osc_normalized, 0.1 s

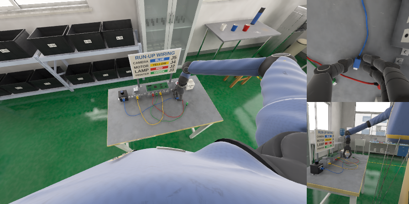R 691 -304 22, 0 0 -100, 98 19 0, 26, tips 0 -25 176, 15 23 178, -15 24 178. Camera 126 -14 879, 53 -4 -85, -9 -100 0

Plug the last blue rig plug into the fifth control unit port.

[-0.003, -0.001, -0.004, 0.000, 0.000, 0.000, 0.68, 0.000, 0.010, 0.000, 0.000, -0.010, 0.000, 0.000, -0.010, 0.000]
